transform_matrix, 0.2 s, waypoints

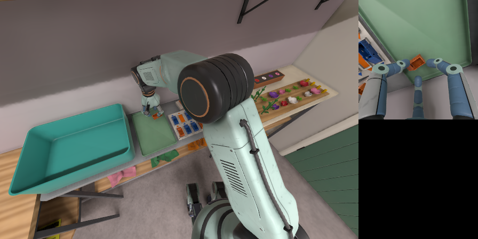R 473 324 52, 1 1 -100, 57 82 1, 41, tips 0 -29 147, 25 14 147, -25 14 147. Camera 50 206 592, 56 -3 -83, -6 -100 0
matrix: -0.819 0.573 0.009 0.473 0.573 0.819 0.006 0.324 -0.004 0.010 -1.000 0.052; gripper: 0.041; thumb: 0.000 -0.029 0.147; index: 0.025 0.014 0.147; middle: -0.025 0.014 0.147

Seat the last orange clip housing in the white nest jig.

matrix: -0.853 0.522 -0.001 0.472 0.522 0.853 -0.002 0.324 -0.001 -0.002 -1.000 0.047
